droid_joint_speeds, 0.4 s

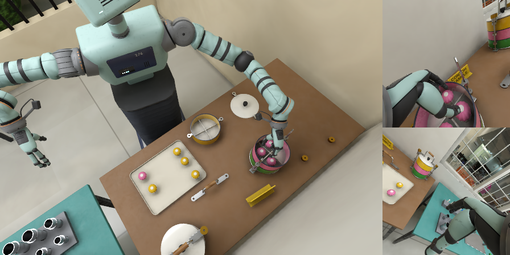R joints -32 92 66 129 117 -91 62, 367 -389 334, 0 0 -100, 100 0 0, 81, tips 13 -10 103, 18 89 104, 3 90 105. L joints 41 57 -10 75 92 -73 30, 615 394 147, 4 -33 -94, -100 1 -4, 28, tips 13 -11 104, 12 -68 105, 6 -37 62. Torso joints 221. Base. Camera 794 34 1020, -41 11 -90, 36 93 -6

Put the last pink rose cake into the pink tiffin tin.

[0.00, 0.00, 0.00, 0.00, 0.00, 0.00, 0.00, 0.00, 0.000, 0.000, 0.000, 0.000, 0.000, 0.000, 0.000, 0.000, 0.000, 0.17, -0.05, -0.01, -0.30, 0.49, -0.39, -0.76, 0.65, 0.000, 0.000, 0.000, 0.000, 0.000, 0.000, 0.000, 0.000, 0.000, 0.000, 0.000, 0.000, 0.000]
